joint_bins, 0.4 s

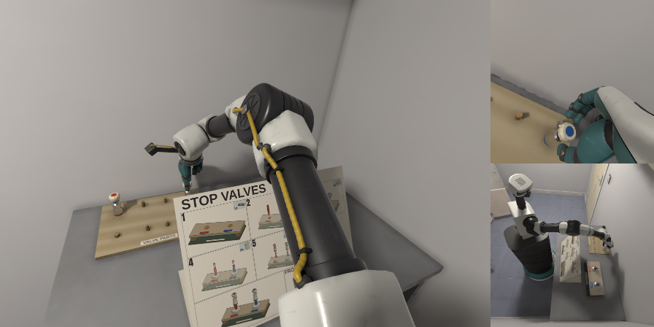R joints -49 138 58 -49 28 -145, 609 -528 951, 0 0 -100, 75 -66 0, 39, tips 15 20 124, 24 74 126, 7 74 125, -10 41 66, -22 39 59. Torso joints 280. Base. Head -55 26. Camera 90 -81 1405, 48 -73 -48, -81 -58 7

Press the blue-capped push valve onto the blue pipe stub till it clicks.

127 128 128 128 127 128 96 128 130 128 128 125 128 128 126 128 128 128 128 128 128 128 128 128 128 128 128 128
